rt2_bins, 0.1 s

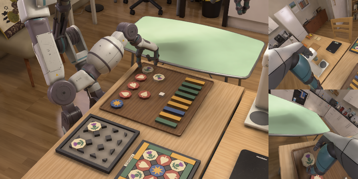R 342 256 56, 0 0 -100, 43 90 0, 42, tips 21 15 153, 21 101 155, 9 54 92. L 740 326 499, 0 0 -100, -100 0 0, 119, tips 22 14 152, 30 -130 154, 6 -130 154. Camera 1594 -889 1135, -62 52 -59, 65 76 -1

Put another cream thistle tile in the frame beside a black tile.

0 128 128 127 128 129 129 164 128 128 128 128 128 128 128 128 128 128 128 128 128 128 128 0 128 128 128 128 128 128 128 128 128
